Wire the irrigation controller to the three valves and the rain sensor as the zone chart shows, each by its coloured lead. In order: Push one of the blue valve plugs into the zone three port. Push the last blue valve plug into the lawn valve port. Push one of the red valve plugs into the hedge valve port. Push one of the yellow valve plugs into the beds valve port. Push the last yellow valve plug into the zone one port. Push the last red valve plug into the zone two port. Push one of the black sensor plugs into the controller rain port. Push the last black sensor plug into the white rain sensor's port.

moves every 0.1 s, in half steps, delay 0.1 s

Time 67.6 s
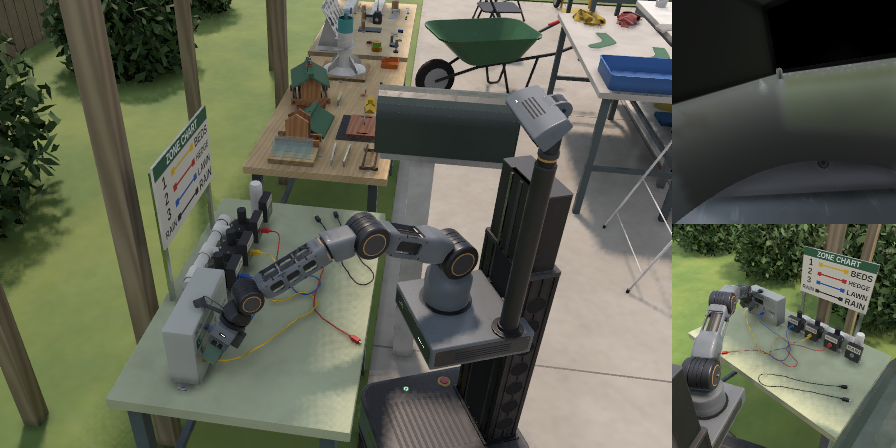C534 R429797532450583476515536592028e528731577

R502500500
R514488503
R530472508500500500526
R545460512500492500500
R553462517502484500500
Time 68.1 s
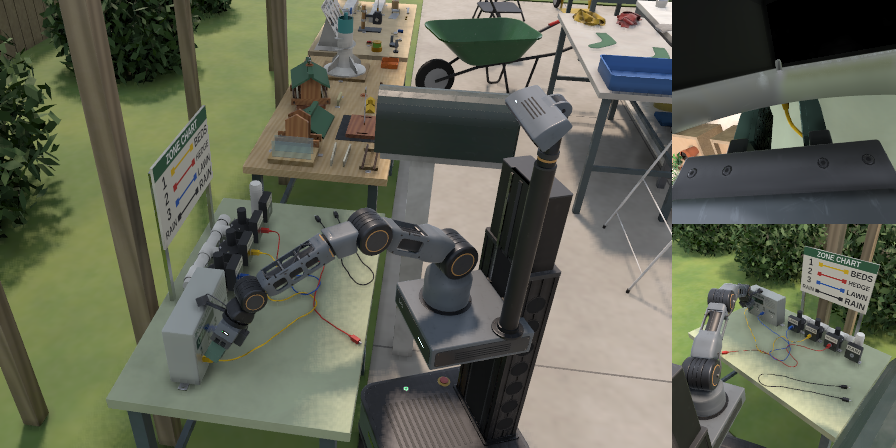C534 R432795533450583476515536592028e531727577

R553468519504474500500
R549478519506466498500
R545486518506462498500
R543490516506462500500
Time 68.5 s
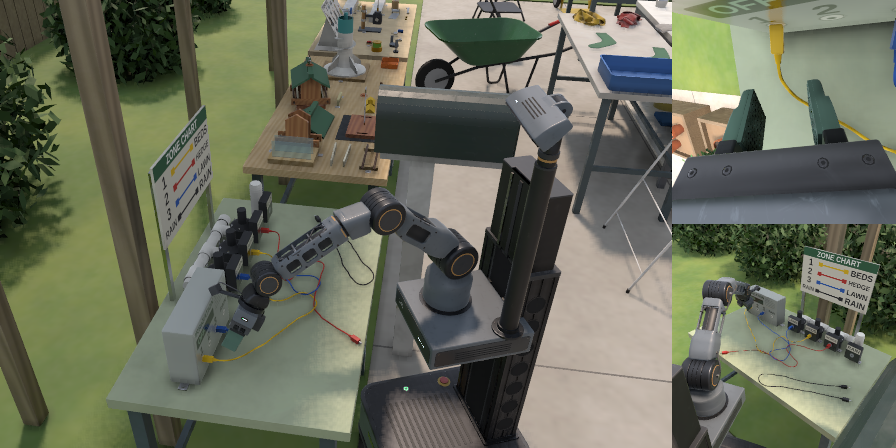C534 R443788536454584469499534594047e538715582

R543492516506462500500
R541496516506462500500
R539500518504462502500
R539502516504460502500
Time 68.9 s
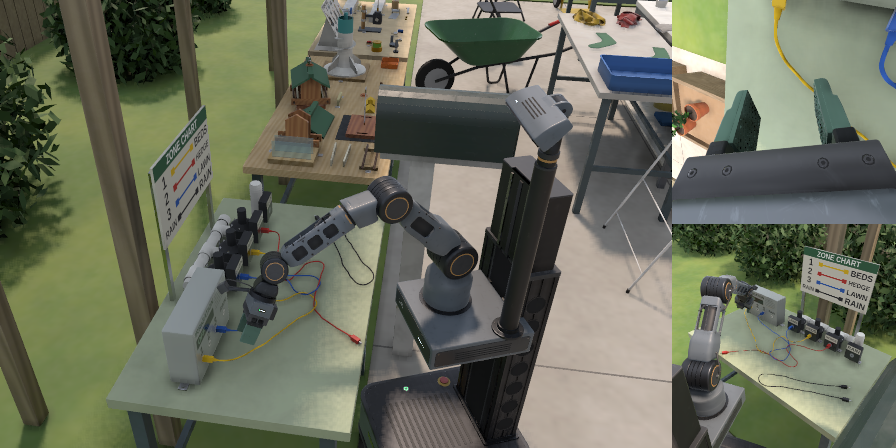C534 R452786540464585462473530591054e543709586

R539500516506462502500
R537500516506462502500
R537500516506462502500
R537502518504462502500
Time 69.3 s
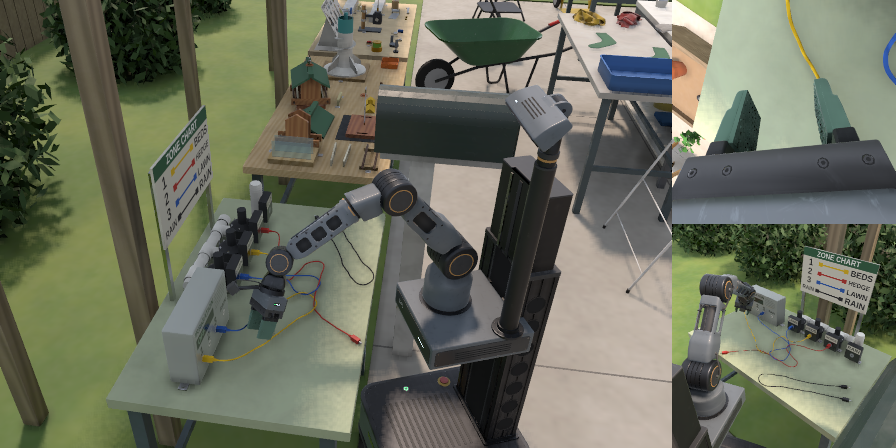C534 R460786543474586456447526581054e546706589

R537502518504462504500
R537502516504462504500
R535500516504462504500
R535500516504462504500
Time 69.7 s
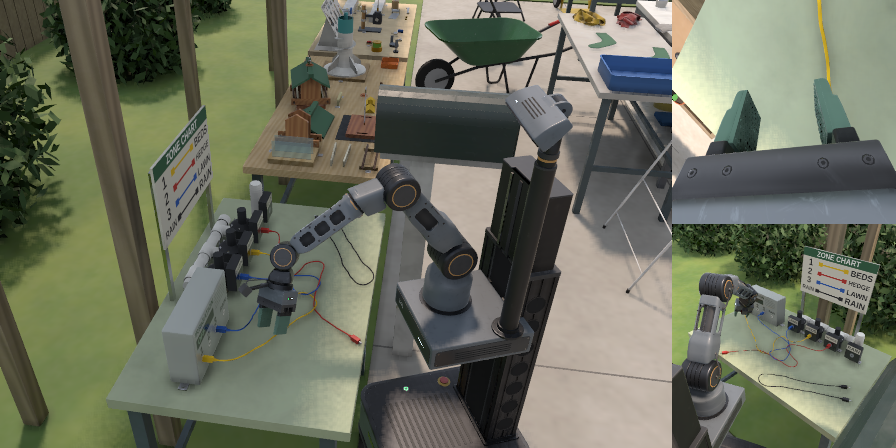C534 R468787546485587452426522564054e548703592

R535500518504462504500
R535500516504462504500
R535502516504462504500
R535502516502462504500
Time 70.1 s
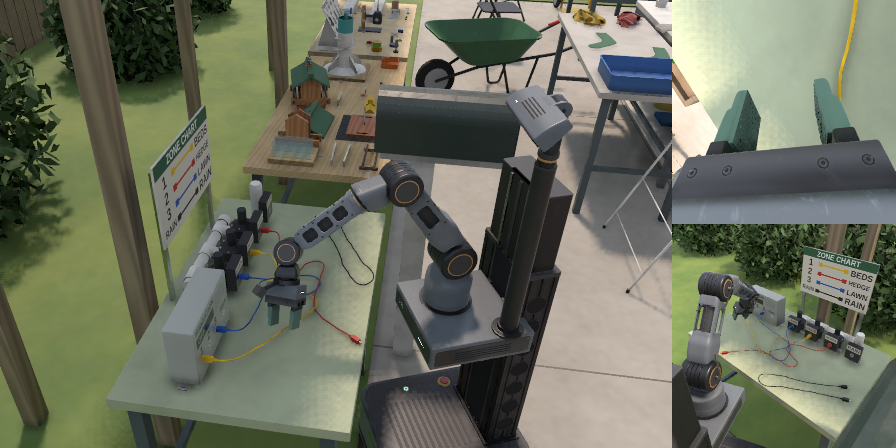C534 R476786550495587452411518541054e550702594

R537500518502462506500
R535500518502462506500
R537502518502462504500
R535502518500462504500
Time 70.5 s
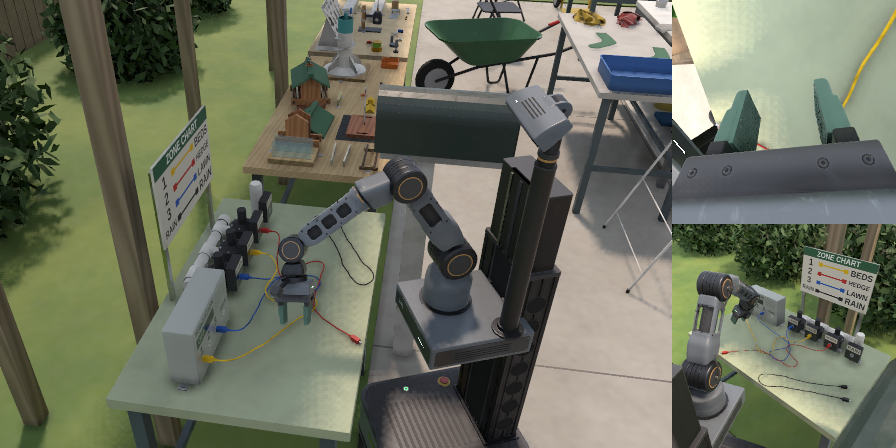C534 R483787554505588453402513515054e552700595

R537502518500462506500
R537504518500462506500
R537508518500462504500
R537508518500462504500
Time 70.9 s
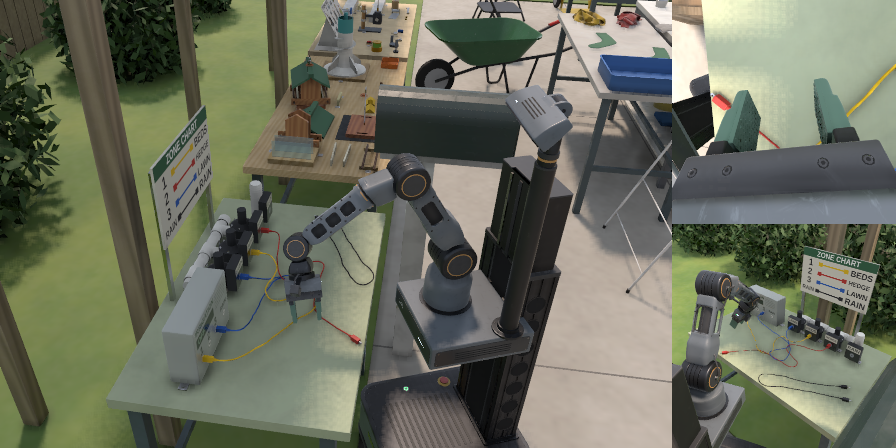C534 R491787557514589456401509487054e555698596

R539510518500462506500
R539512520498462506500
R539514520498462504500
R539514520498464504500
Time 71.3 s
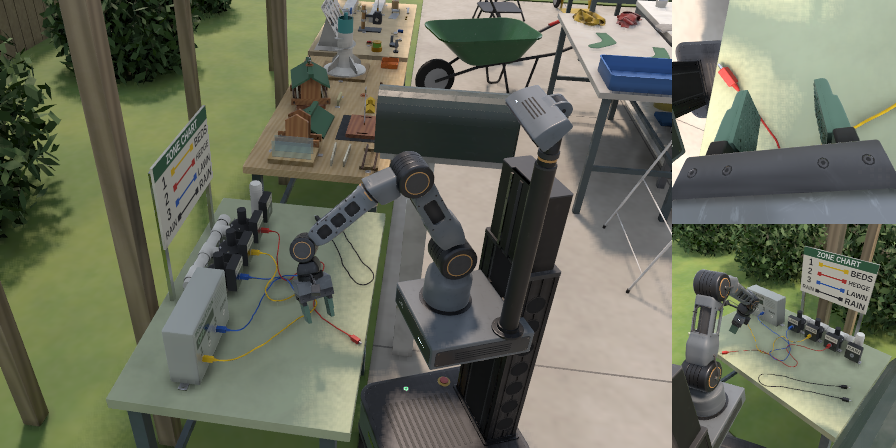C534 R499789561523589460409505459054e557697597

R541516520498464504500
R539518520498466504500
R533518518498470504500
R529518514498476502500
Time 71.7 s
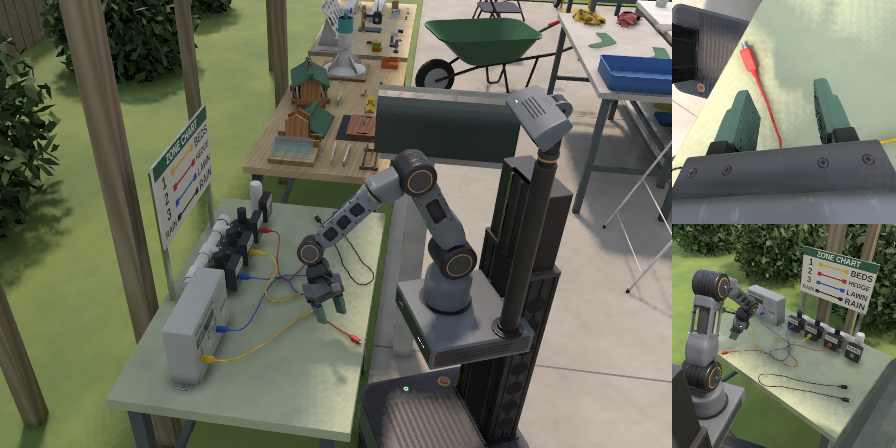C534 R508793565530589466422502437054e558696597

R527516511498484502500
R525516511500492500500
R518510509
hold
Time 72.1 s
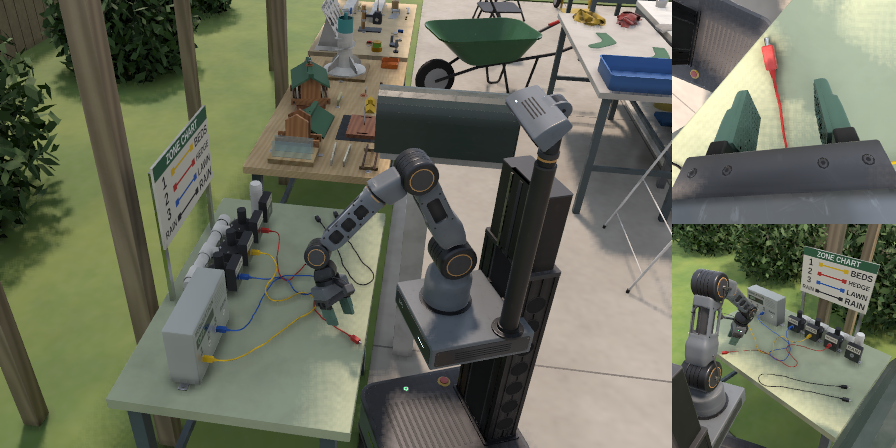C534 R514796568533589468431500427054e560696598

R500500500500500500500
hold
R500502500500500500469
R506510498
R514522495
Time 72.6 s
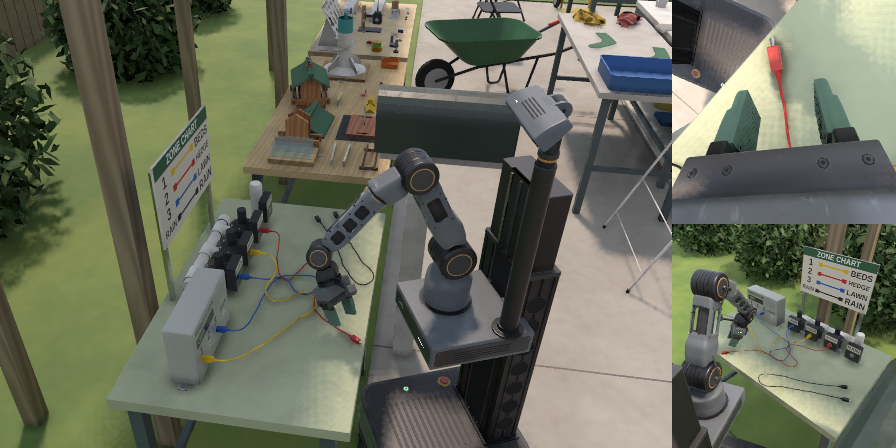C534 R515797569533589469431500427054e560696598

R522536491
R527544487
R525542487
R519536489
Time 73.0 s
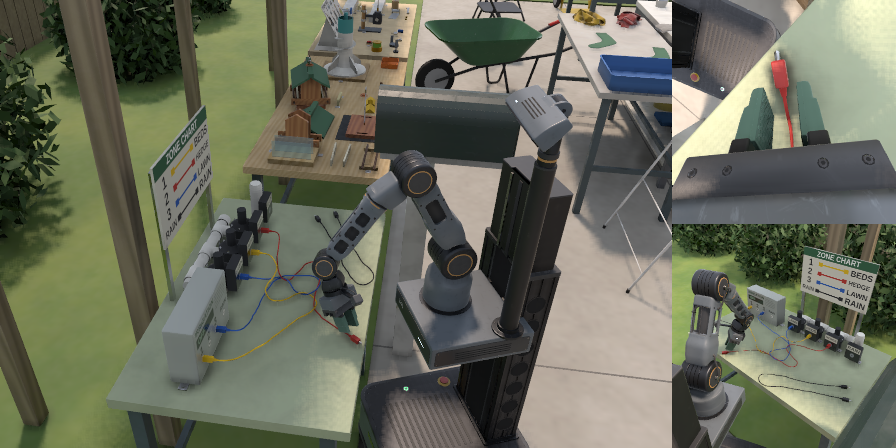C534 R520805566533589469431500427023e558697596

R513528491
R508520494
R504510496
hold
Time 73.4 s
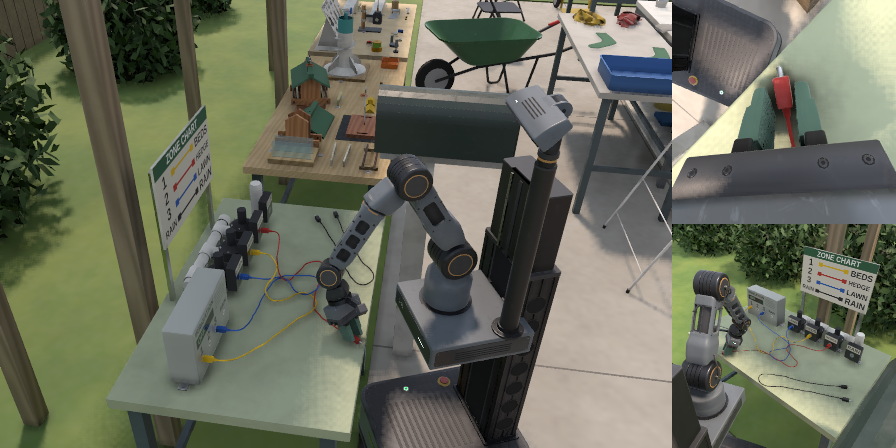C534 R522811565533589469431500427023e555698594

R500500500
R500500500500500502477
hold
R500500500500500500500
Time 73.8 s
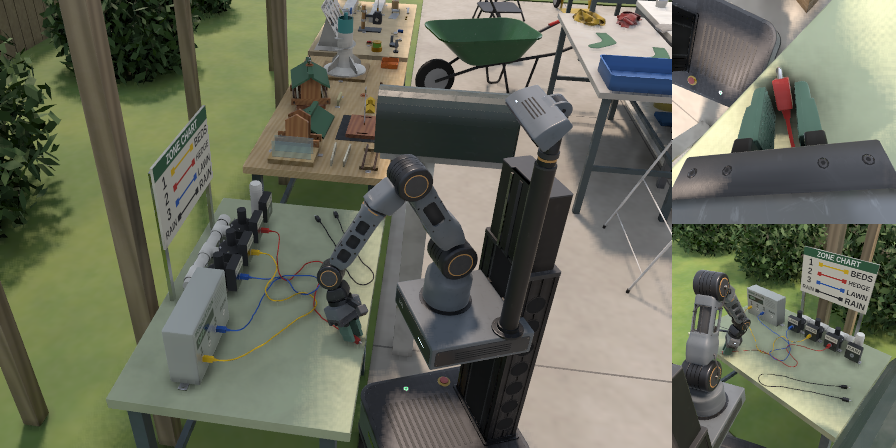C534 R522811565533589469431500427023e555698594

hold
hold
hold
hold
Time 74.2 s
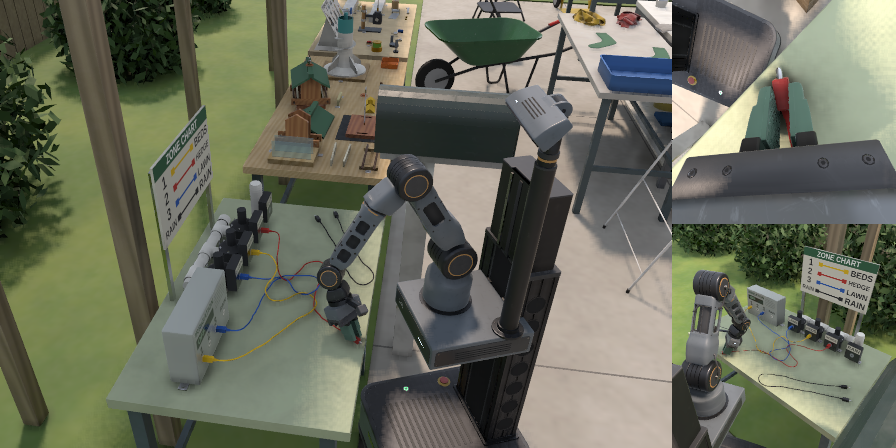C534 R522811565533589469431500427013e555698594

hold
R496484500500502500500
R492466498500506500500
R490456495500516500500
R486454493500526500500
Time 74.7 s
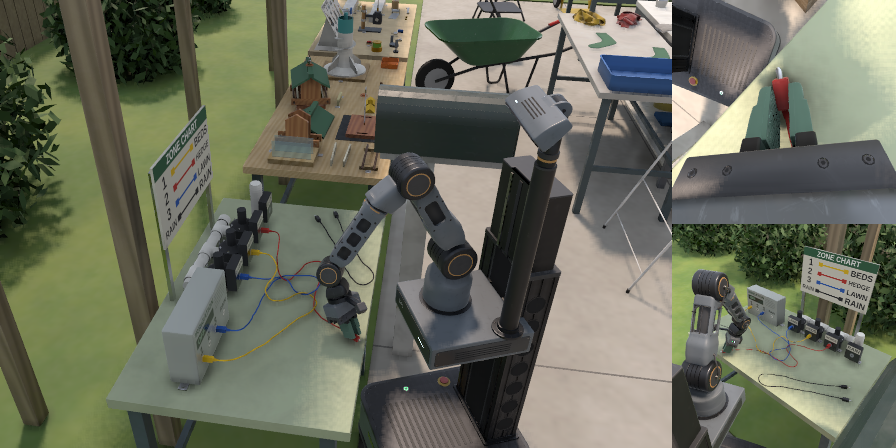C534 R521807564532589468430500429013e557697595

R480456491500534498500
R477458489500536498500
R471462486500536498500
R469466484500538500500
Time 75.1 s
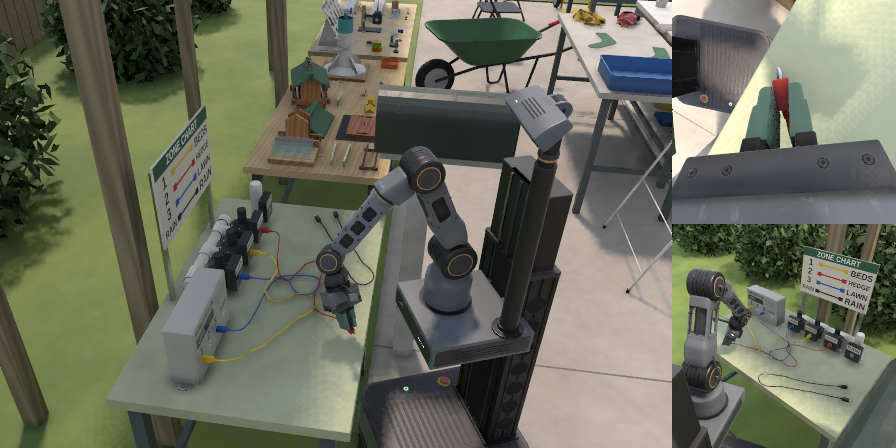C534 R517798563525589462416501446013e564694597

R465474484500538500500
R463478482500538500500
R461484482500536498500
R461490482500536500500
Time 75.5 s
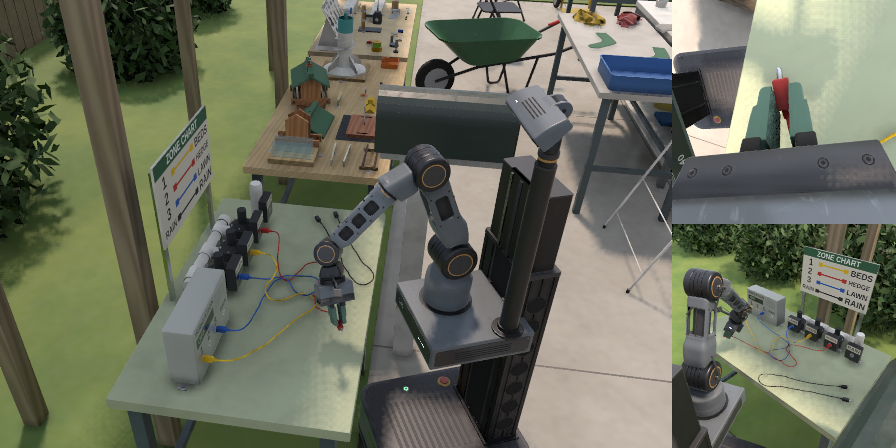C534 R510792559514589457404501472013e566693598

R461494482500538500500
R463496482500538500500
R461498484498538500500
R461502484498538500500
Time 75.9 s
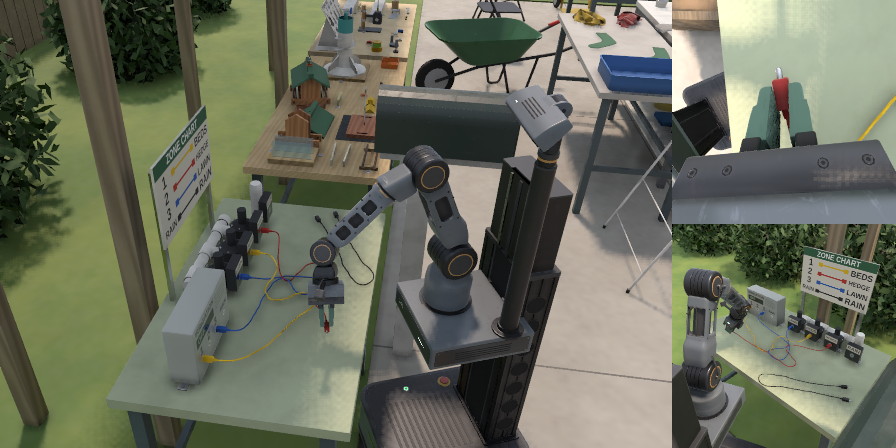C534 R502790555502589455400502499013e565693597

R463502484500538500500
R463502482500538500500
R463500484500536500500
R463502486500536498500
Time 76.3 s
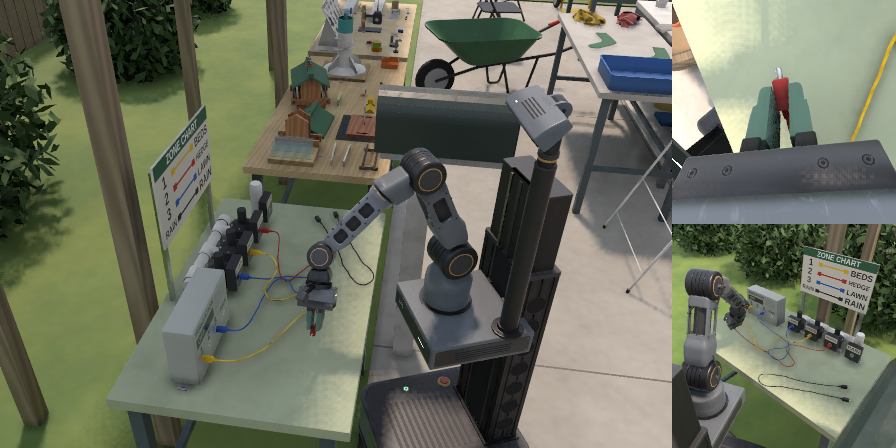C534 R494791552490589456404502527013e563694595

R463502486500538500500
R465502484498538500500
R465500484498536500500
R463502486500538500500
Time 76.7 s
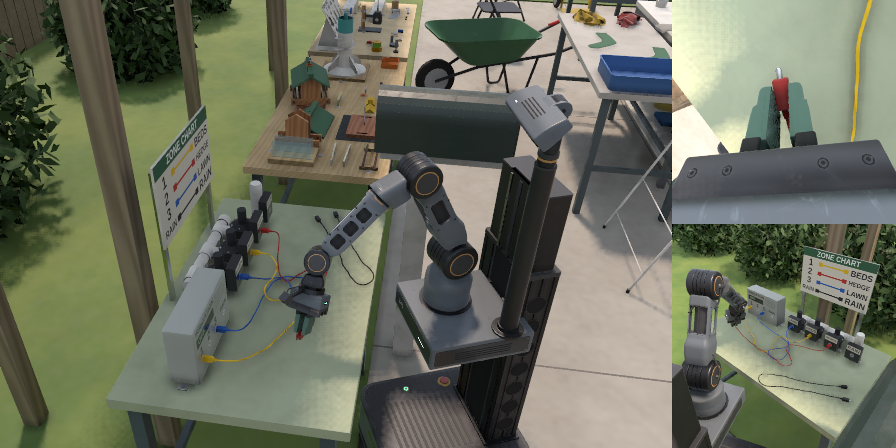C534 R486791549478589460414503552013e561696593

R463502486500538500500
R463502486498538500500
R463500484498538500500
R463500486500538500500
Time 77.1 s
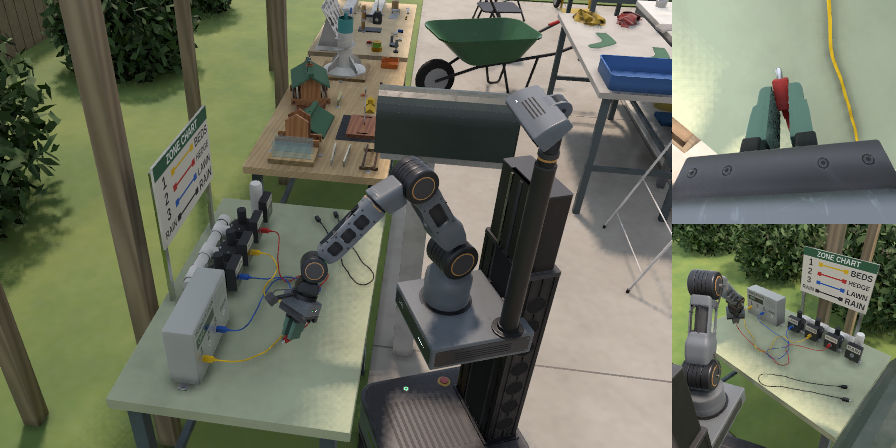C534 R478792546468589466432503573013e558698590

R463502486500538500500
R463502486498538498500
R461502486498538498500
R461504486498538500500
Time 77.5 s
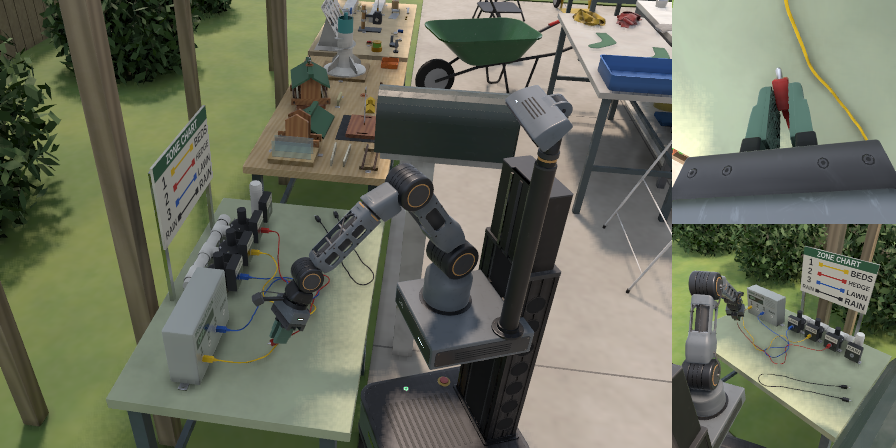C534 R470792543461589476454504589013e554701586

R459506488500538500500
R456506490500540500500
R454506492498540500500
R456508492498538502500
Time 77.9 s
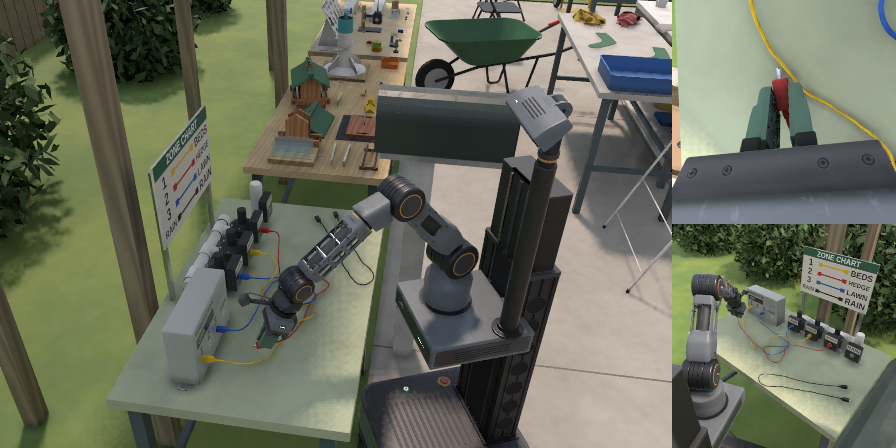C534 R461793540456589488480504598013e548706581

R456510494498534500500
R456510496498532500500
R458512500500528500500
R462512502500522500500
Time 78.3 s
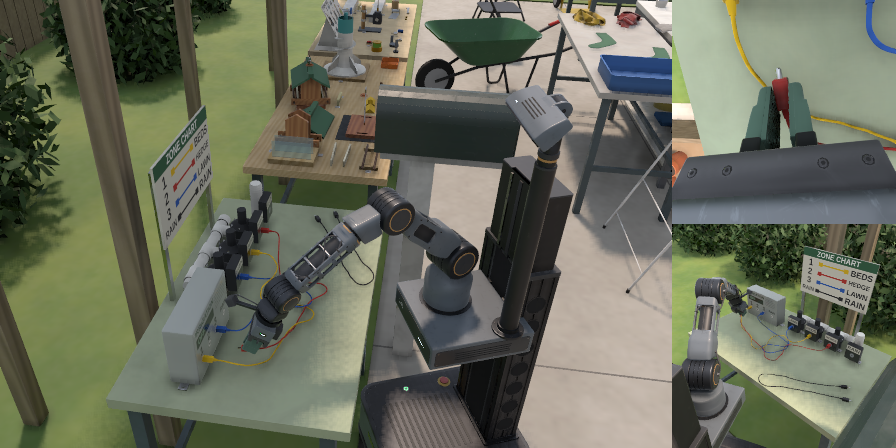C534 R452795539454589498506505600013e542714577

R466512502
R470510504
R482508503
R494504500500500502500
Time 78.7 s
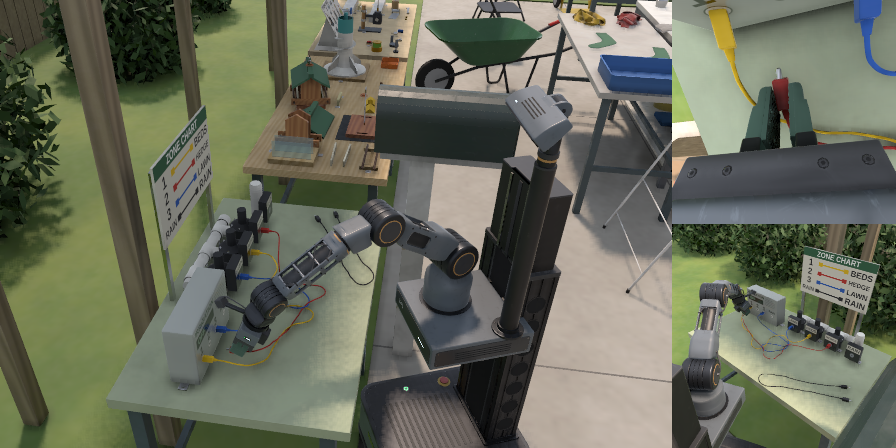C534 R444798539454589503516505599013e536721575

hold
R500498500
hold
hold
hold
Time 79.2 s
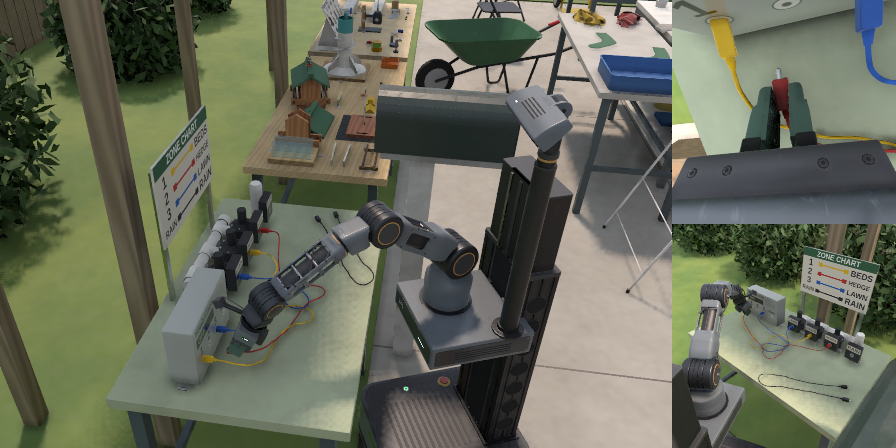C534 R443798539454589503516505599013e536721575

R496498504
R490498507
R481498513
R477498515
R473498517
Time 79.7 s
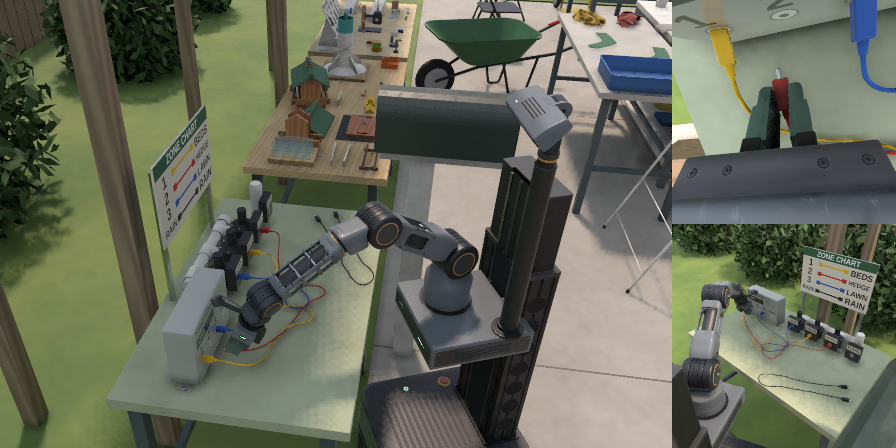C534 R441798541454589503516505599013e535722575

R473500517
R473500511
R478500507
R482498505
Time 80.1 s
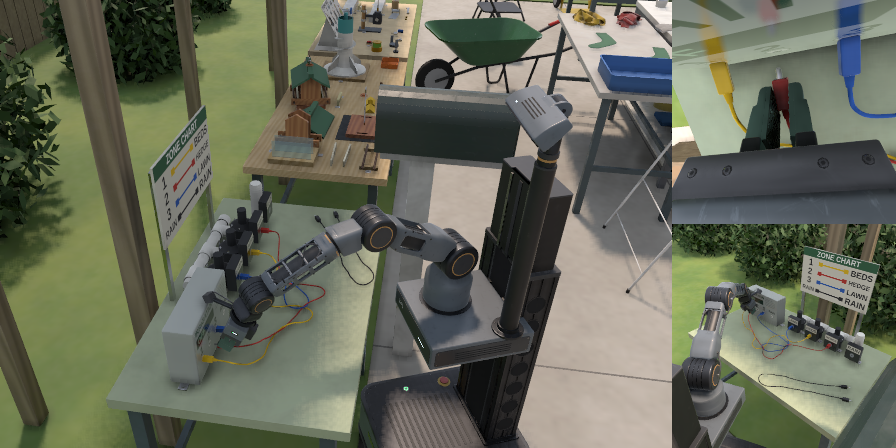C534 R436798544454589503516505599013e532726576

R486500503
R488500501
R488500501
R486498501
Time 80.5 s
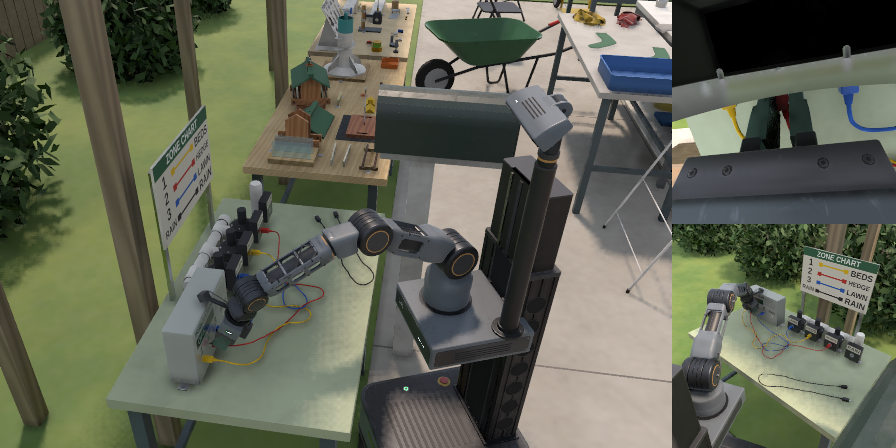C534 R433798545454589503516505599013e530729577

R484498501
R484500501
R480500501
R480500501
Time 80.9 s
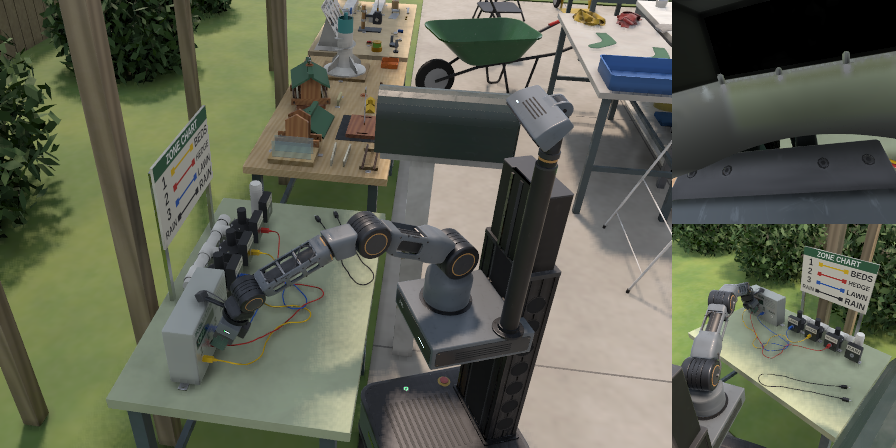C534 R431798545455589503516505599013e529731577

R480500501
hold
R480500501
hold
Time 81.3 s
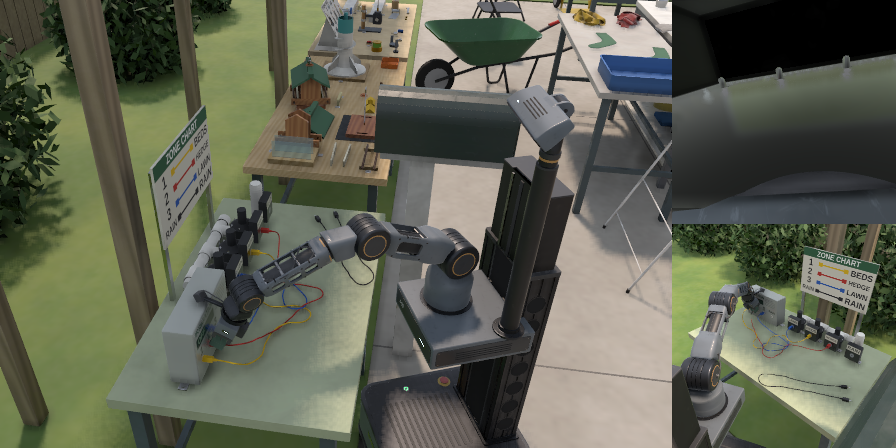C534 R431798545456590503516504599013e528732576

R480500503
hold
R488500501
R496500500
R500500500
R502500498500500502500
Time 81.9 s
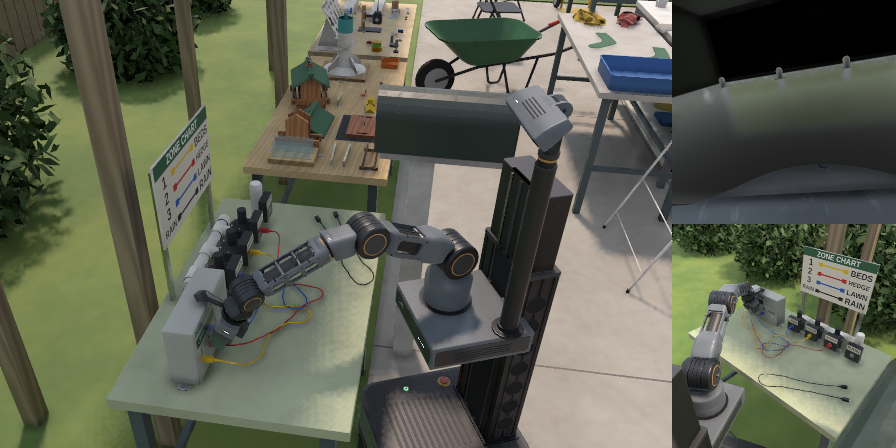C534 R431798545455589503516505599013e529731577

R502498500
R502498500
R502498498
hold
R504498498500500500515
hold
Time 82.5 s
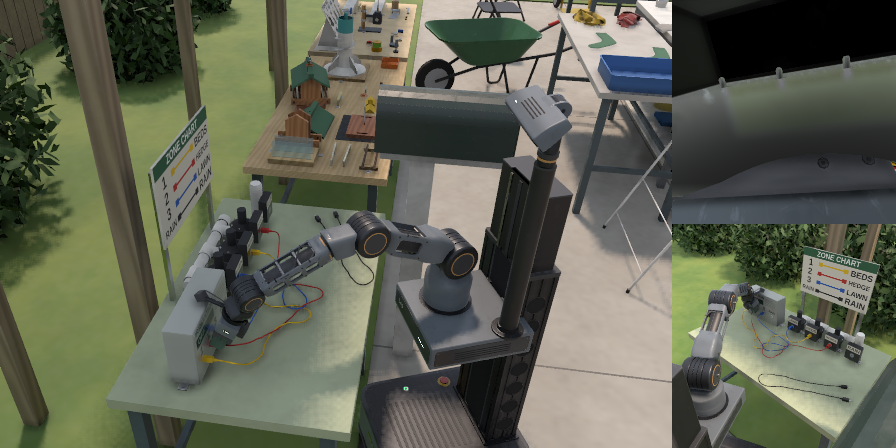C534 R431798545454589503516505599013e529730577

hold
R504498498
R500500500
R498502502
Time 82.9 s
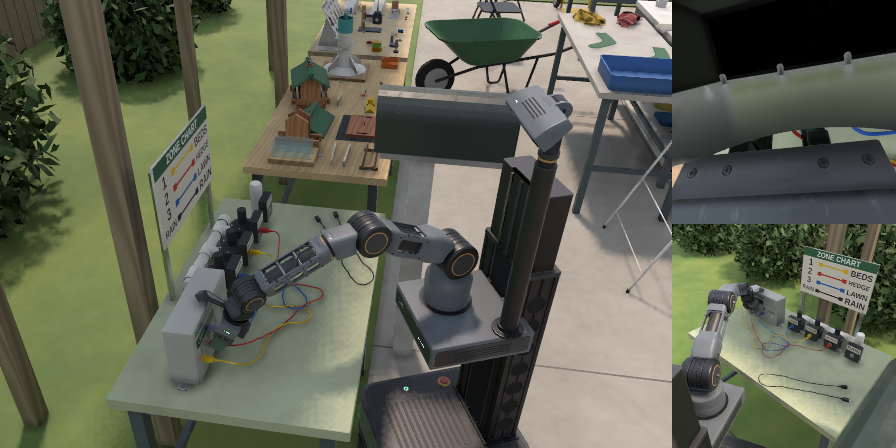C534 R432797545454589503516505599028e529730576

R502498502
R514482503
R528466503500500500526
R543452518500504500500
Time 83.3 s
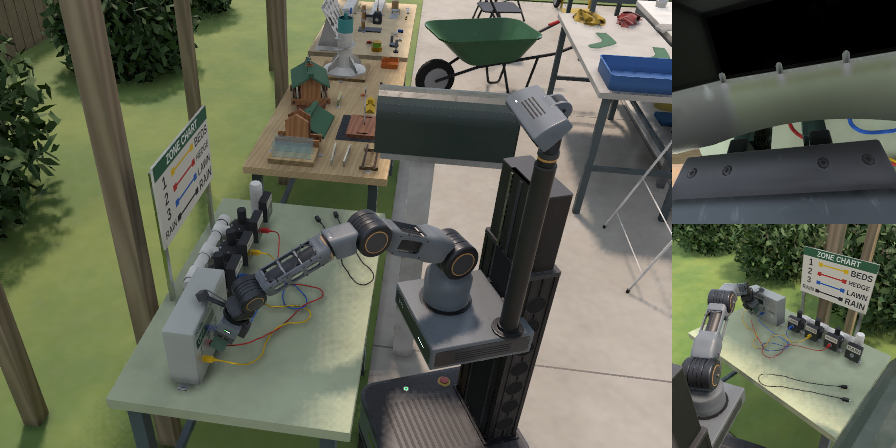C534 R432796545454589503516505599028e530728577

R554448537500506500500
R555460565500510500500
R550478587502514498500
R541492600502516498500
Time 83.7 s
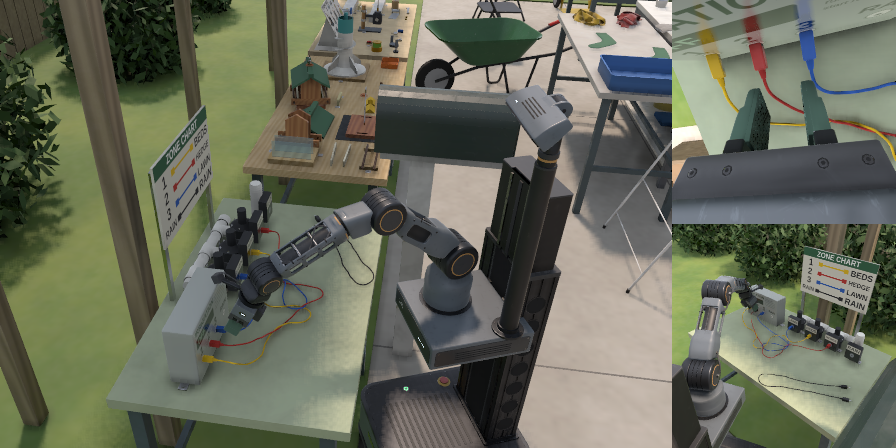C534 R443787552454588504520505598038e539714582

R537498602500516498500
R537502604500516498500
R535502604502518498500
R535502604502518500500
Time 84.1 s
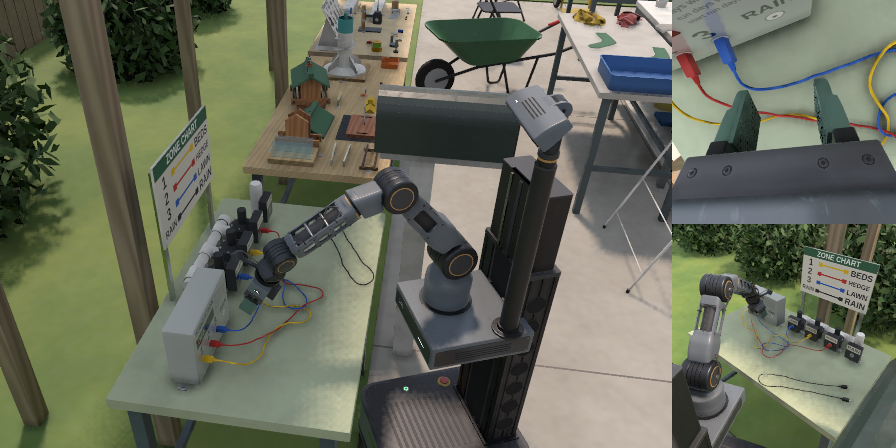C534 R451786574455589510531505595054e547704591

R535502602502520500500
R537500602502520498500
R537500602502520498500
R537502604502520498500
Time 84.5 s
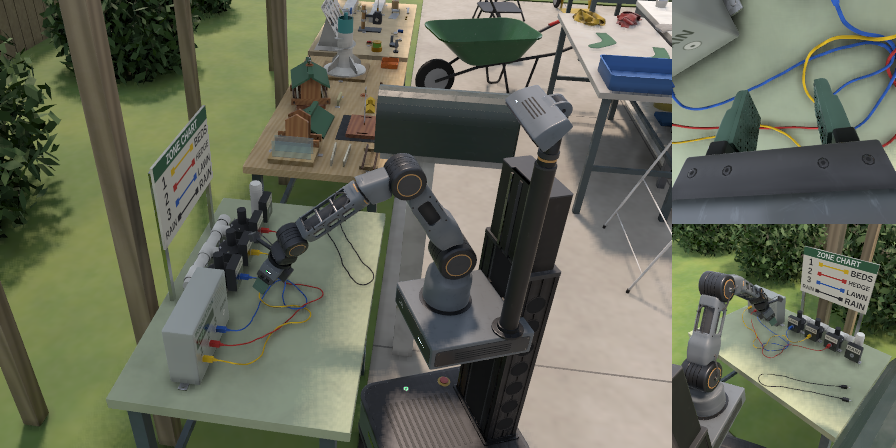C534 R459786595458589517544504590054e553699599

R535502604502520500500
R535500602502520500500
R537500602500520498500
R537500602500522498500
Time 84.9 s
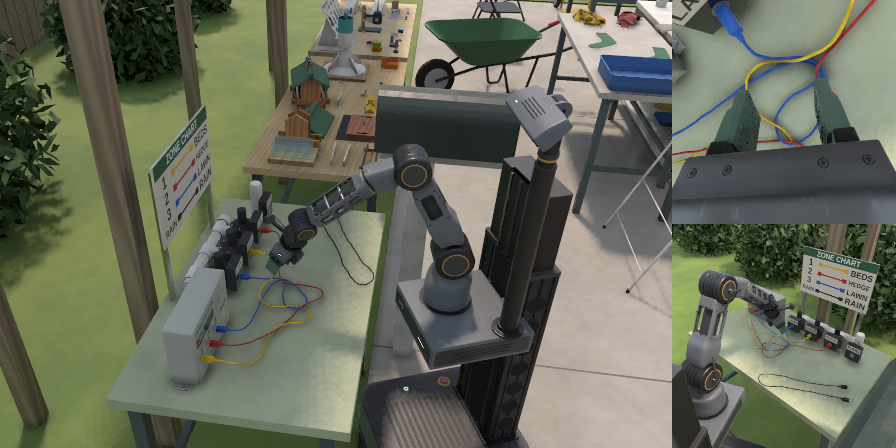C534 R467786617461589524556503582054e558696605

R537502602502522498500
R535500602502520500500
R537500604502520500500
R537500602502520498500
